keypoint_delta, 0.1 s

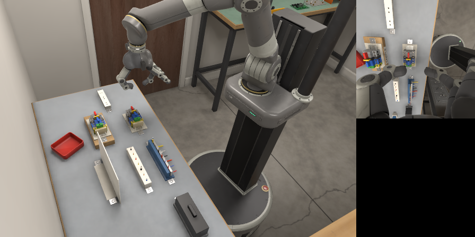R -103 757 955, 0 100 0, 89 0 46, 40, tips 0 -33 158, 30 124 157, 0 31 160, -30 125 157. Camera 1831, 6 70 71, 100 -9 0

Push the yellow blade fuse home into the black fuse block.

done
